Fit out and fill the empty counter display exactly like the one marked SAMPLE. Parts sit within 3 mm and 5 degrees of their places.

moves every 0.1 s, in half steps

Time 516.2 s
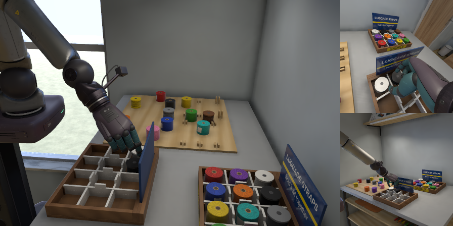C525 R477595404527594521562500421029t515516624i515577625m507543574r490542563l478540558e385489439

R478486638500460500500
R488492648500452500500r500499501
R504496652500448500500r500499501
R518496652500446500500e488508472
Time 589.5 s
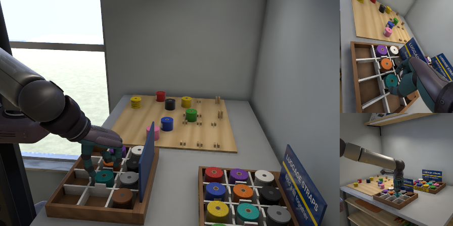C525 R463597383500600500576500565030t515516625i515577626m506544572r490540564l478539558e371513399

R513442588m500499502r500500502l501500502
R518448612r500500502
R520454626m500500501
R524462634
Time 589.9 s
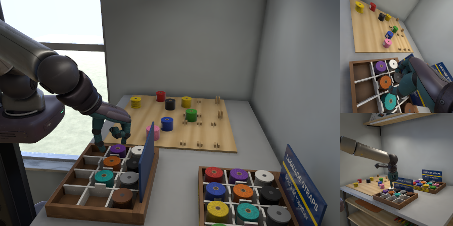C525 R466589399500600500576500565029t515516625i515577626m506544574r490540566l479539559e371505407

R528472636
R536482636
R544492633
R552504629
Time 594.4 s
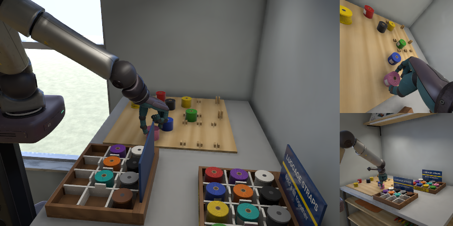C525 R488603446500600500576500565028t515517625i515575626m506544574r490540566l479539559e396503415

Rt500504499i500496499m500500499
Rt500508499i501493499m500500497r500500497l500500498
R498490500
R498474500t500508499i501492499m500500497r500500497l501500497
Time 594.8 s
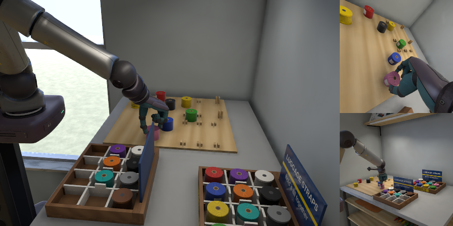C525 R488602446500600500576500565026t515518624i515575626m506544571r490540563l479539558e396503415

R496452494m500500497r500500497
R492432480m500500497r500500497l501501498
R483422456m500500497r500500497l500500498
R473424424
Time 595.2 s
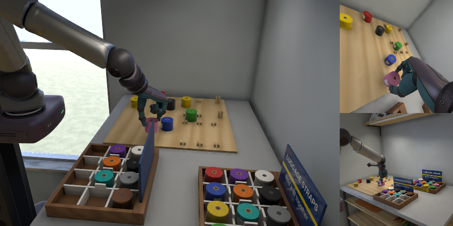C525 R487592442500600500576500565026t515518624i515575626m506544568r490540560l479540555e391500418

R465434396m500500497r500501498l500500498e438496485
R458444375
R454454367
R452462361m500501499r499501499l500501499
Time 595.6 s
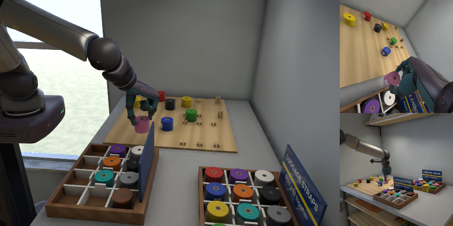C525 R481584423500600500576500565026t515518624i515575626m506544565r491541559l479540553e382500415

R452472361
R452480357
R452488357
R452498357
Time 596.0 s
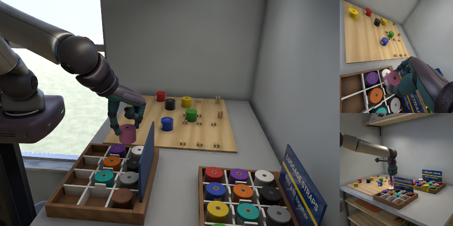C525 R473581401500600500576500565027t515518624i515575626m506545565r490541558l478541553e376503410

R452508359
R452518363
R456524371
R458528383
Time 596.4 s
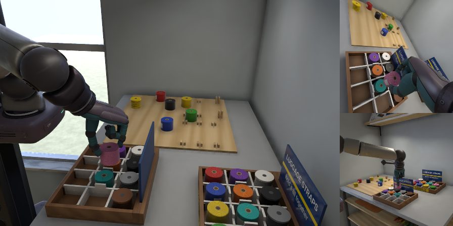C525 R466584380500600500576499565027t515518624i515575626m506545565r490541558l478541553e373509403

R465530400
R471532416
R479534438
R485536460
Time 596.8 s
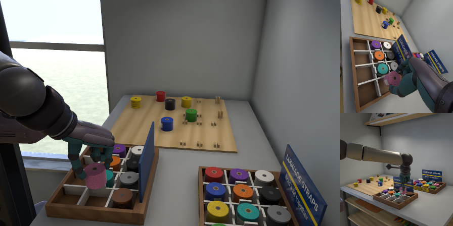C525 R461589367500600500576500565027t515518624i515575626m506545565r490541558l478541553e373516397

R492528480
R496518494
hold
hold
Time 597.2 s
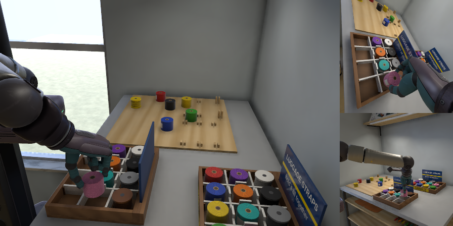C525 R461592365500600500576500565027t515518624i515575626m506545565r490541558l478541553e373518395

hold
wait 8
R500510504
R500524504
R500538504
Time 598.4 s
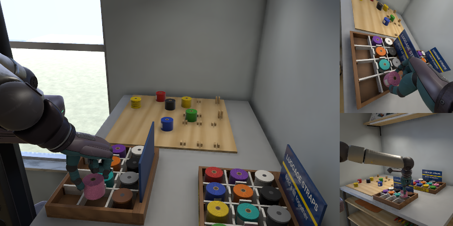C525 R461594366500600500576500565027t515518624i515575626m506545565r490541558l478541553e374519395

R500542504
R500542502
R500536502
R500528502
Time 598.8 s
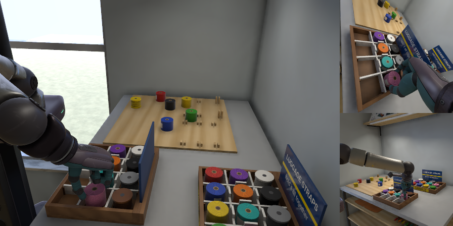C525 R461601366500600500576500565027t515518624i515575626m506545565r490541558l478541553e374521393

R500520502
hold
R498504502
hold
hold
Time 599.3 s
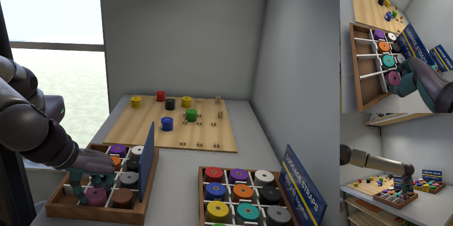C525 R461603366500600500576500565027t515518624i515575626m506545565r490541558l478541553e374522392

Rt501505499i500494499r500501499
Rt500502500i500498500r500501500
Rt500499500i500501500r500499500
Rt500498500i501503500r500499500
Rt500498500i500502500
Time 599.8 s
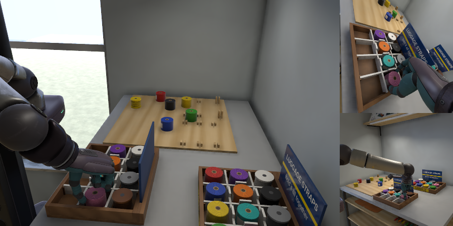C525 R461603366500600500576500565030t515516624i516577626m506545565r490541558l478541552e374522392

hold
R498496502t501500500i500501500m500499503r500500502l500500502
R498482502t500501500m500499505l500500503
R500464508m500500506r500499506l500499503
R504454534m500500506l500500502
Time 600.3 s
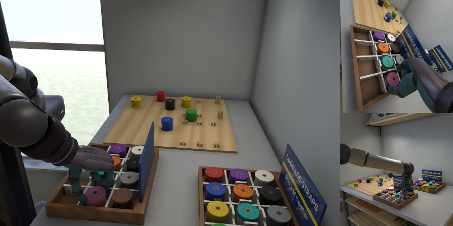C525 R461600366500600500576500565030t515516624i515578626m506544570r490540562l478540556e374521393

R509454566r500500504l500500502
R515464602m500499503r500500502e487452538
R520474628r500500502l500500502
R522484646m500500501
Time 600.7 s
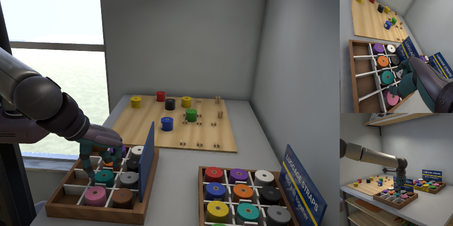C525 R464594381500600500576500565029t515516624i515578626m506543574r490540565l478540558e372514398

R522490654
R522494658
R522498658l501499501
R522498658
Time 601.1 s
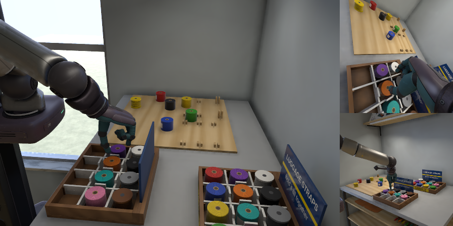C525 R468594405500600500576500565030t515516624i515578626m506544574r490540566l478540559e373506406

R522498656
R522498658
R522498656
R522498658
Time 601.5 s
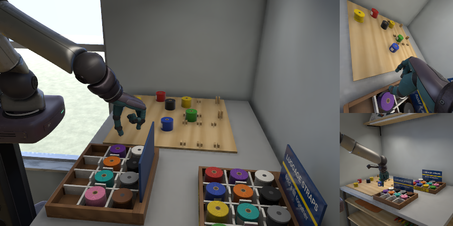C525 R473593429500600500576500565030t515516624i515578626m506544574r490540566l479539559e377500415

R522498656
R522498656
R522498656
R522498656
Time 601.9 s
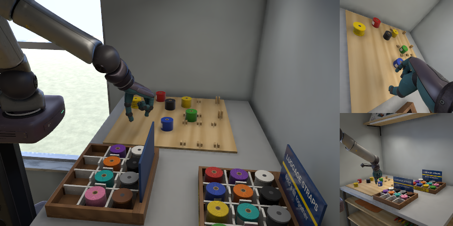C525 R477593453500600500576500565030t515516624i515578626m506544574r490540566l479539559e383495423

R522498656
R522496656
R522496656
R522496656
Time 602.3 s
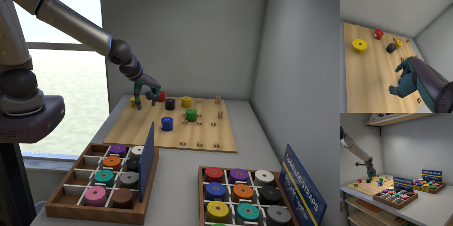C525 R481593477499600500576501565030t515516624i515578626m506544574r490540566l479539559e392492433

R522496656
R522496656
R522496658
R522496656
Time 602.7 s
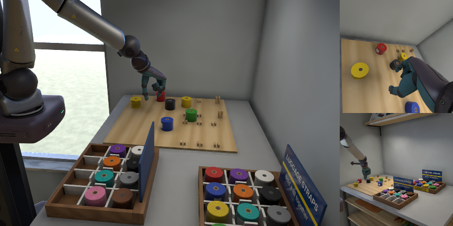C525 R486593501499600500576501565030t515516624i515578626m506544574r490540566l479539559e401491445

R520498652
R518500642
R516502630
R514506612
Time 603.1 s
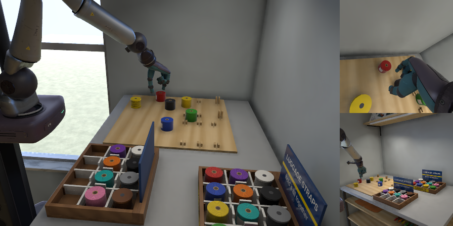C525 R490593522499600500576501565030t515516624i515578626m506544574r490540566l479539559e409493459

R511508594
R509514570
R505516548
R502514526
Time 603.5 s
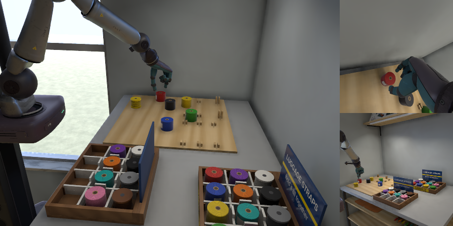C525 R491596534500600500576500565030t515516624i515578626m506544574r490540566l479539559e414495468

R500508512
hold
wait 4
R498498496
R498498494
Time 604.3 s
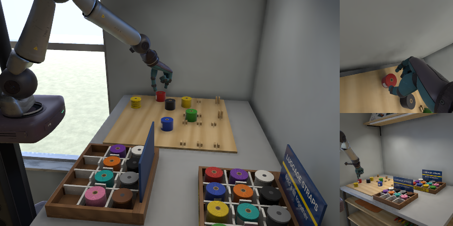C525 R492596535500600500576500565030t515516624i515578626m506544574r490540566l479539559e415495469

hold
hold
hold
hold
R498508498t500493500i499506500
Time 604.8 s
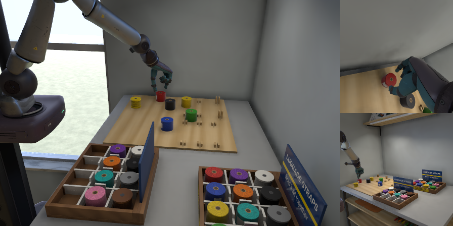C525 R492596534500600500576500565030t515516624i515578626m506544574r490540566l479539559e414495469

R500518496
R500526496i500505500
R500528496
R498524498
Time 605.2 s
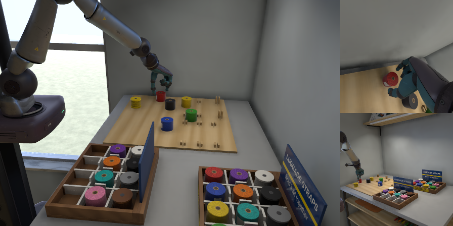C525 R492600534500600500576500565039t515510624i515584626m506544574r490540566l479539559e416496469

R498518498
R498512498
hold
hold
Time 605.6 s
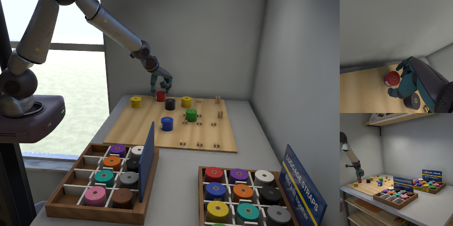C525 R492602534500600500576500565039t515510624i515584626m506544574r490540566l479539559e417497470

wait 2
Rt501506500i500496500
hold
Ri500496500
Rt500504500i500495500
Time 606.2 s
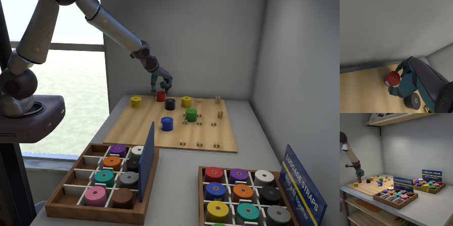C525 R492603534500600500576500565032t516515624i515580626m506544574r490540566l479539559e418497470

Ri500495500
Rt500503500i500495500
Rt500504500i500494500
Rt500499500i500499500
Rt500504499i500495499m500500499r500500499
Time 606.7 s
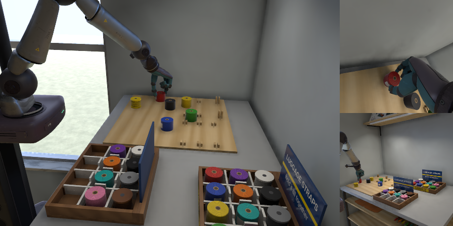C525 R492603534500600500576500565028t515517625i515575626m506544574r490540566l479539559e418497470

Rt500507499i500493499m500500497r500500497l500500497
R498488498t500508499l501500497
R498472498t500508499i501492499m500500497r500500497
R496452490t500508499m500500497r500500497l501501498
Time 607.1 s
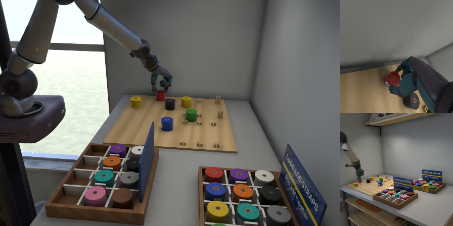C525 R492601534500600500576500565026t515518624i515574626m507544571r490540562l479539556e417497470

R490436472m500500497l500500498
R481432442m500500497r500500497l500500498
R469442408m500500497l500500498
R458460381
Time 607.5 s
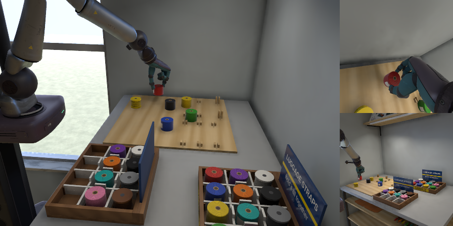C525 R489591525500600500576500565026t515518624i515574626m507544567r490540559l479540553e410493464

R452474363m500500497r500501499l500501499
R450486355
R448492353
R448496353m500501500r500501499l500501499
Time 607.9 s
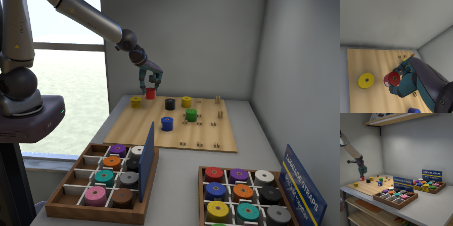C525 R481589504500600500576500565026t515518624i515574626m507544564r490541559l478541553e397489452

R448496351
R450496351e419492449
R450496349r499501499
R450496349
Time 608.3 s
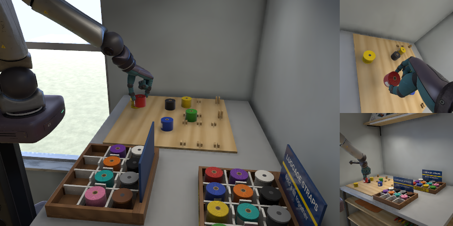C525 R473588481500600500576500565027t515518624i515574626m507545565r490542557l478542552e385487444

R450496349
R448496351
R448496351
R448496351
